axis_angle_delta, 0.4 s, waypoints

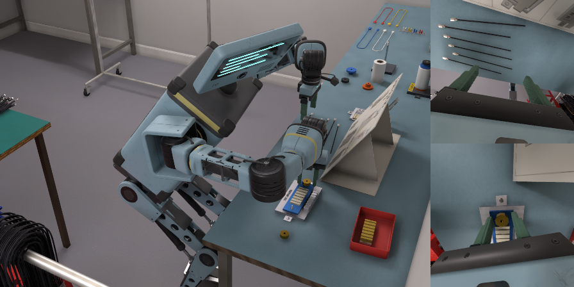R 464 -50 40, 0 -1 -100, 100 7 0, 40. L 394 250 134, 1 0 -100, -12 -99 0, 97. Base. Camera 673 -1390 1091, -31 77 -56, 93 36 -2

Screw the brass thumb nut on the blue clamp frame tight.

right position: 0.0 0.0 -0.1; rotation: 0.01 0.00 1.00 52.7
left position: 0.0 0.0 0.0
base: 0.0 0.0 0.0
